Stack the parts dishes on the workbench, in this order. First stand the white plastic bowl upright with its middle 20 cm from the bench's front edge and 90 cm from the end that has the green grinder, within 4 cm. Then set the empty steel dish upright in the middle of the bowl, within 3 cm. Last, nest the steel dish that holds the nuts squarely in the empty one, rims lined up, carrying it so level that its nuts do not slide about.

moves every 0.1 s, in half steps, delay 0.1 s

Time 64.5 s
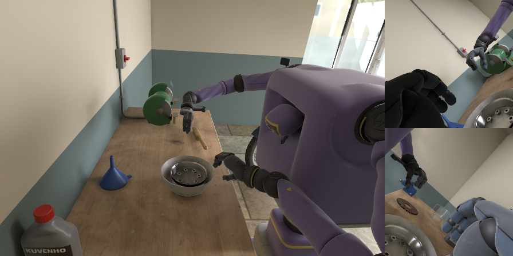C525 R502616483493581442490442419034t516515606i526565606m507565606e569577553 L532618410453574548552567447034t517485605i526436606m507436606e588595306

hold
R501508490506494500500t500506500i500495500m500495500
R499518480514488503500
R498526470520482503500i500495500m500495500
R499532466526478504500t500504500i500495500m500495500
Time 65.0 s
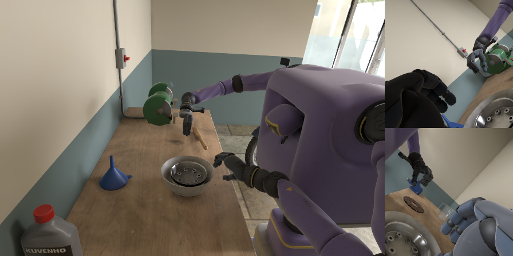C525 R501619480496585447495447415025t517520606i526561606m507561606e567578551 L532618410453574548552567447034t517485605i526436606m507436606e588595305

R499534462528476504500t500504500i500496500m500496500
R499536460528476504500t501507499i500495499
R499538460528476504500t500502500i500498500
R497536460528476504500t501509498i500493498m500496499
R499536464526478502500t500498500i500500501m500501500
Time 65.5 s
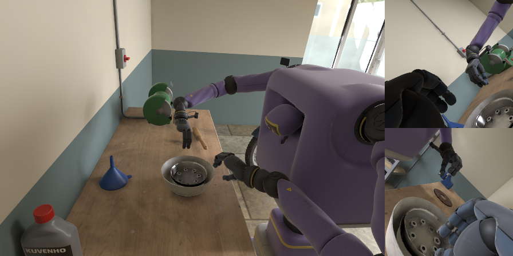C525 R500630471503595470517470406015t517526605i526556606m507556606e555577539 L532618410453574548552567447034t517485605i526436606m507436606e588595306

R500536468524482502500t500498500i500501500m500501500
R502534476518486503500
R503530484510492503500
R503528492
R502528496502500500500
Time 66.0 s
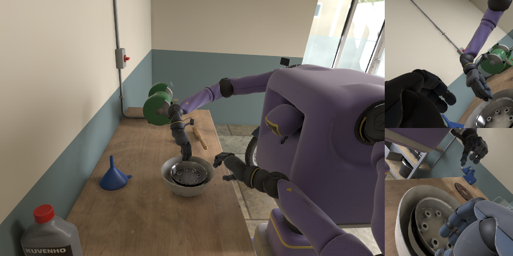C525 R500640464504599486530486406016t517525605i526556606m507556606e547578527 L532618410453574548552567447034t517485605i526436606m507436606e588595305

R504526496
R504524496
R502520498
R502514498
R502506500
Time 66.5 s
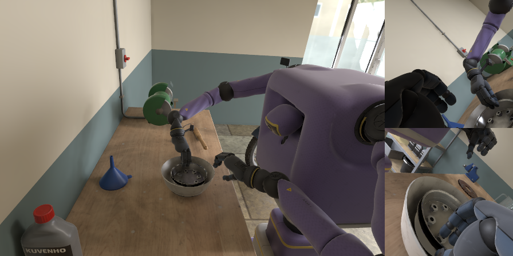C525 R500647463504599487530486406015t517525605i526556606m507556606e547581524 L532618410453574548552567447034t517485605i526436606m507436606e588595305

R502502502t500499501
hold
Rt500503500i500496500m500496500
Rt500505500
Ri500496500m500496500
Rt500504500i500496500m500496500
